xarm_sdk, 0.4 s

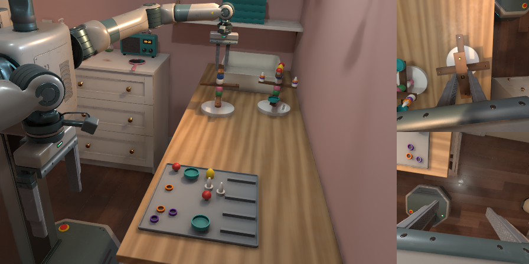R 343 -409 227, 0 0 -100, 0 -100 0, 128. L 575 663 226, 0 -1 -100, -100 -10 0, 28. Base. Camera 685 -894 698, -11 88 -47, 99 16 5
right.set_servo_cartesian([343.0, -408.8, 227.0, 179.9, 0.1, 0.0])
right.set_gripper_position(850)
left.set_servo_cartesian([575.2, 663.5, 225.6, 179.9, -0.5, -84.4])
left.set_gripper_position(183)
base.move(0.0, 0.0, 0.0)

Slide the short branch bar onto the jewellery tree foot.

right.set_servo_cartesian([342.9, -408.7, 227.0, 180.0, 0.1, 0.0])
left.set_servo_cartesian([574.7, 662.9, 210.2, 179.9, -0.5, -84.5])
left.set_gripper_position(83)
base.move(-0.1, -0.1, 0.0)
